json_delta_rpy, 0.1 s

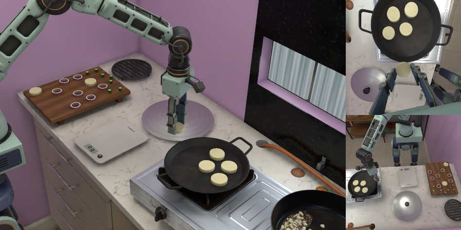R 531 -267 211, 0 1 -100, -91 -42 0, 47. Base. Camera -231 -1235 1101, 50 65 -57, 80 -60 2

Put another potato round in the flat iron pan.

{"arm": {"position": {"x": 6.0, "y": -18.6, "z": -3.9}, "rotation": {"roll": 0.0, "pitch": -0.1, "yaw": -2.3}}}
